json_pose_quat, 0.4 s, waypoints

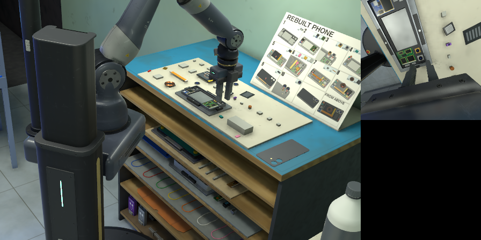R 350 -314 53, -1 0 -100, 80 -59 0, 28. Base. Camera -1205 -588 879, 83 23 -51, 29 -95 6
{"arm": {"position": [0.350, -0.314, 0.053], "rotation": [0.001, -0.893, -0.450, 0.002], "gripper": 0.028}, "base": [0.000, 0.000, 0.000]}

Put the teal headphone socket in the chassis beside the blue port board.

{"arm": {"position": [0.287, -0.332, 0.042], "rotation": [0.002, -0.916, -0.402, 0.000], "gripper": 0.017}}
